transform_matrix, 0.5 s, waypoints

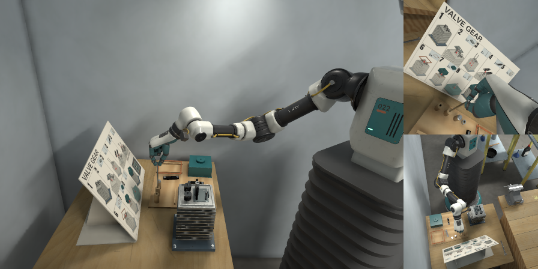R 505 -541 162, 6 -4 -100, 86 -50 7, 0, tips 15 39 124, 16 55 125, 6 44 65, -10 41 57, -21 41 52. Base. Camera 855 230 698, -52 -73 -43, -83 55 8
matrix: 0.505 0.861 0.062 0.505 0.863 -0.503 -0.040 -0.541 -0.003 0.074 -0.997 0.162; gripper: 0.000; thumb: 0.015 0.039 0.124; index: 0.016 0.055 0.125; middle: 0.006 0.044 0.065; ring: -0.010 0.041 0.057; little: -0.021 0.041 0.052
base: 0.000 0.000 0.000

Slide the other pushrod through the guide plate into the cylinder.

matrix: 0.372 0.926 0.069 0.492 0.928 -0.370 -0.031 -0.493 -0.003 0.076 -0.997 0.235; thumb: 0.017 0.050 0.121; index: 0.018 0.044 0.122; middle: 0.006 0.045 0.063; ring: -0.010 0.042 0.056; little: -0.021 0.041 0.051
